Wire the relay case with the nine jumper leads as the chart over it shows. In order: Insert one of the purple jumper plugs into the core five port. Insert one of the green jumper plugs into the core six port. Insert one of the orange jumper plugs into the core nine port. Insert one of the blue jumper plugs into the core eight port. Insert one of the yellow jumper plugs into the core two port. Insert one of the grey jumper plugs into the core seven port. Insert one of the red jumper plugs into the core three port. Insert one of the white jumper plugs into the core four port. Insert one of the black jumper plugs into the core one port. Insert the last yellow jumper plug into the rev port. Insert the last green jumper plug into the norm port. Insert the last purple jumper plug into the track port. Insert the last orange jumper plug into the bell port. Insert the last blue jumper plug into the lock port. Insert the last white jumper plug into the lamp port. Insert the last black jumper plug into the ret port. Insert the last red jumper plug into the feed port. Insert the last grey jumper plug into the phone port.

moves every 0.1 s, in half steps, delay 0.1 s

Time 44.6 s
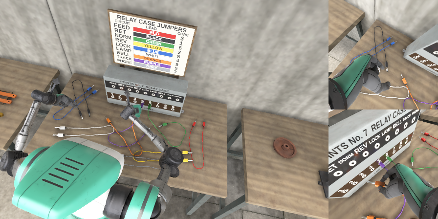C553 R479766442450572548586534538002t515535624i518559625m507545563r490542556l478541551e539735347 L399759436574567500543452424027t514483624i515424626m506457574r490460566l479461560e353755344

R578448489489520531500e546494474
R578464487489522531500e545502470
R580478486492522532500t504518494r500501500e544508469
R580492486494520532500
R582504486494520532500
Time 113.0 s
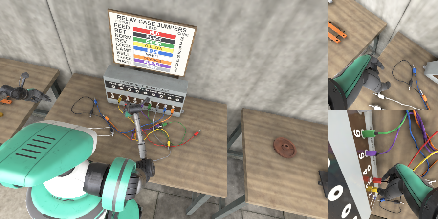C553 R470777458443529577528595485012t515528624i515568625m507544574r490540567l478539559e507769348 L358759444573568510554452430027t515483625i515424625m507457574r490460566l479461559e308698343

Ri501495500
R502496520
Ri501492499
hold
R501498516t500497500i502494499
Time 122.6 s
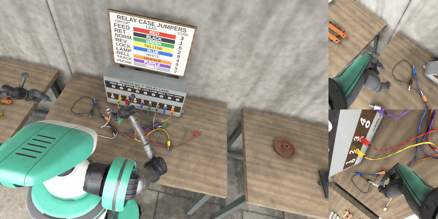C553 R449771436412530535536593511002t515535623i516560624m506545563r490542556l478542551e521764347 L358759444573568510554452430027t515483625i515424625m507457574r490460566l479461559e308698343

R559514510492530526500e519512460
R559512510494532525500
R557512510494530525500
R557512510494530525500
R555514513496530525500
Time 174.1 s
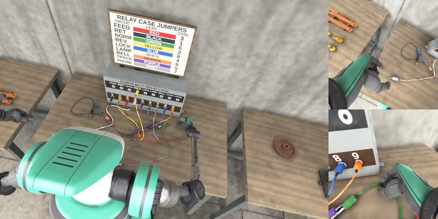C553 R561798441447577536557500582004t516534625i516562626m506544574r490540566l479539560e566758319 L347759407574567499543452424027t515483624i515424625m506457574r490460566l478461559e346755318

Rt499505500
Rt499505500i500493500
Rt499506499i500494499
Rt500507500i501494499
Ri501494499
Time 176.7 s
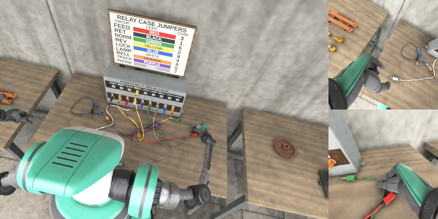C553 R584798431447576537557500582000t516543626i517551626m506545563r490542556l478542551e571753313 L347759407574567499543452424027t515483624i515424625m506457574r490460566l478461559e346755318

hold
hold
hold
hold
R491490504t501522492i504480492m500500501r500499501
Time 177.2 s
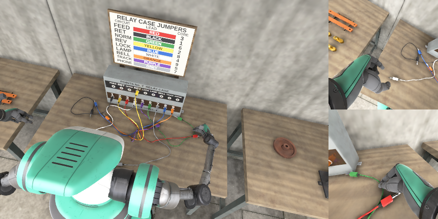C553 R587798430447576537557500582000t516542626i517551626m506545563r490543556l478542551e571753313 L347759407574567499543452424027t515483624i515424625m506457574r490460566l478461559e346755318

R479476508t500503498i501498498m500499505r500498503l501499503
R477456508t500482499i499517500m500498508r500499505l501497505
R481444506t500475499i498526500m500500506r500498506l500498504
R485440505t500477499i498522500m500501505r500499504
R485448507m500501503r500500502l500500502
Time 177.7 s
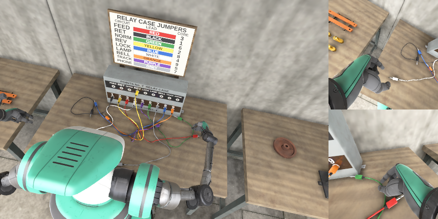C553 R583791431447577537557500582008t515530625i516564626m507543570r490541561l478539555e573750311 L347759407574567499543452424027t515483624i515424625m506457574r490460566l478461559e346755318

R491468504m500500504r500500502
R496486503r500500502
R500498500r500500502l501500502
Rr500500502
R500500500t500504500i500497500l501500502
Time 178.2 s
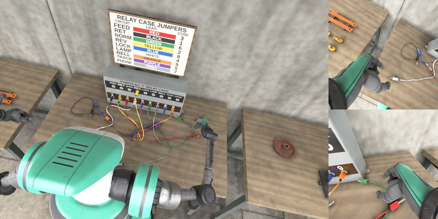C553 R581783432447577537557500582028t515517624i515576625m507544574r490541565l479539558e574748311 L347759407574567499543452424027t515483624i515424625m506457574r490460566l478461559e346755318

R494496509500508500500t500510500i500491500l500500501
R487492519500518500500t500502500i500497500
R483492528500526500500t500508499i501491499m500500498r500500499l500500499
R481496530500530500500t500502500i500496500m500499500r500499500l501500500
R484514525500524500500t500504500i500495500
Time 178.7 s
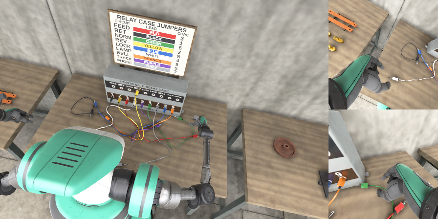C553 R579783436452577543567500574016t515525624i515568625m507544573r490541565l479539559e574749312 L347759407574567499543452424027t515483624i515424625m506457574r490460566l478461559e346755318

R491534516500516500500t500502500r500500501l500500501
R495538507500508500500t501506499i501493498m500500499r500500499l500500499
R498528502t500501500i500499500m500501500r500500501l500500501
R500512500t500504499i500495499r500500499l501500500
R500506500t500510497i501490497m500500497r500501498l500500498
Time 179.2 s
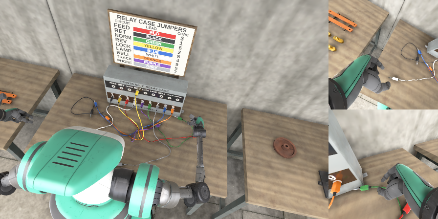C553 R577789440457577548574500567009t516529624i516563625m507543574r490540566l479539559e570754315 L347759407574567499543452424027t515483624i515424625m506457574r490460566l478461559e346755318

Rt500499501i500502501m499500500r500501500l500500501
Rr500500501l500500501
hold
Rm500500501
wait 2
R498512500
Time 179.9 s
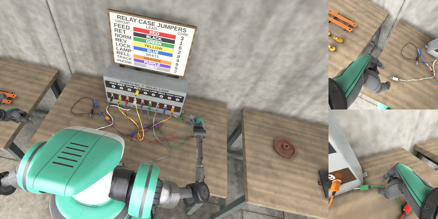C553 R577789440457577548574500567010t515529625i516564626m506544574r490540566l479539560e570754315 L347759407574567499543452424027t515483624i515424625m506457574r490460566l478461559e346755318

R498526500
R496536503500502500500
R498532502
R498526502
R500518500
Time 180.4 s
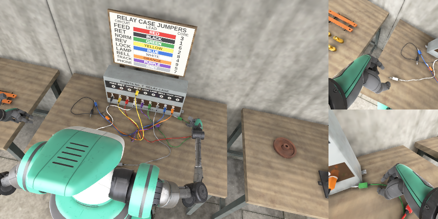C553 R576795440457577548575500566010t515529625i516564626m506544574r490540566l479539560e568756316 L347759407574567499543452424027t515483624i515424625m506457574r490460566l478461559e346755318

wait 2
R500500500
hold
Rt500505500i500496500
Rt500507500i500494500
Ri500493500
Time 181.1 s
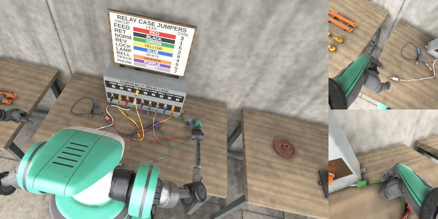C553 R576798440457577548575500566009t515529625i516564626m506544574r490540566l479539560e567757316 L347759407574567499543452424027t515483624i515424625m506457574r490460566l478461559e346755318

Rt500506500i501493500
Rt500506500i501493500
Ri501493499
Rt500506499i501493498
Rt500507499i501494498
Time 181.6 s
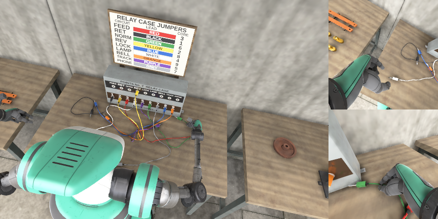C553 R576798440457577548575500566000t516539625i516553626m506544574r490540566l479539560e567757316 L347759407574567499543452424027t515483624i515424625m506457574r490460566l478461559e346755318

hold
hold
R500500498t500506499
R499502492t500506499
R498504488
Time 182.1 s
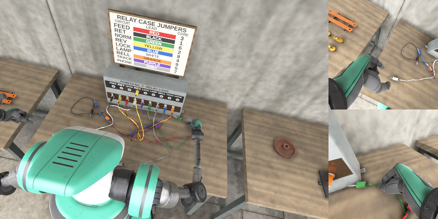C553 R576798440457577548575500566000t515541625i517552626m506544574r490540566l479539560e567757316 L347759407574567499543452424027t515483624i515424625m506457574r490460566l478461559e346755318

R497504486t500505498i500496499
R496506478t500510496i501490497m500500498r500500498l500500498
R494504469t501517493i503482493m500500497r500500497
R492504457t501521491i504477490m500500497l501500497
R489504449m500500497r500500497l501501497
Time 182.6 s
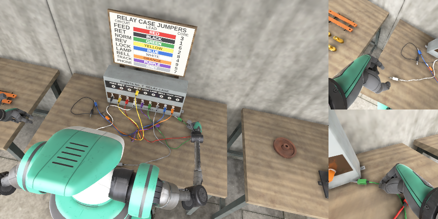C553 R576798436458577548575500566000t516543625i516553626m506544573r490540564l479539558e568757311 L347759407574567499543452424027t515483624i515424625m506457574r490460566l478461559e346755318

R487504443m500500497r500500497
R485504444m500500497r500500497l500500498
R485504444m500500497r500500497l500500498
R484504448m500500497l500500498
R488504459m500500497r500501497l500501498
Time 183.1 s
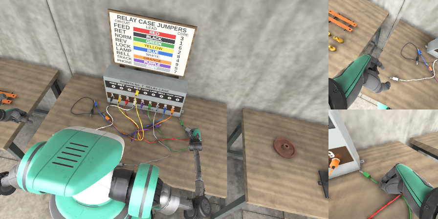C553 R573798422458576549575500566000t516544625i517553626m506544568r490540560l479540555e570754298 L347759407574567499543452424027t515483624i515424625m506457574r490460566l478461559e346755318

R492504479m500500497l500501498
Rm500500497l500501498
R500504498m500501498r499501498
Rl500501499
Rm500501499r499501499
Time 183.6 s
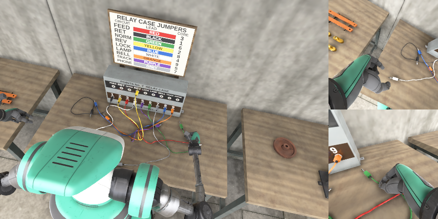C553 R571798417458576548575500566000t516544625i517553626m506544563r490542557l478541552e570753293 L347759407574567499543452424027t515483624i515424625m506457574r490460566l478461559e346755318

Rr500502499
R501500504t501518492i502480491r500501500
R505488513t500504497i500494496m500499504r500500503l501499502
R506470521t499484500i498514500m500499508r500499504l501499503
R506452523t500475500i497524500m500501508r500498508l500498505
R504444520t500476500m500500504r500499504l500499503
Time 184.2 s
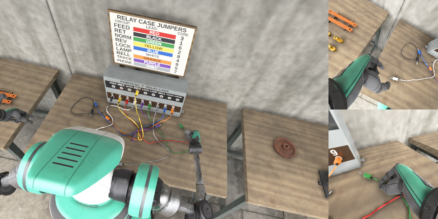C553 R572796419457577548575500566000t515541624i517554625m506544566r490542558l479541553e571752295 L347759407574567499543452424027t515483624i515424625m506457574r490460566l478461559e346755318

R503442516t500485500i499513500m500500502
R504452511m500500502r500500502l500500502
R503472508m500499503
Rm500499503
Rr500500502l501500502
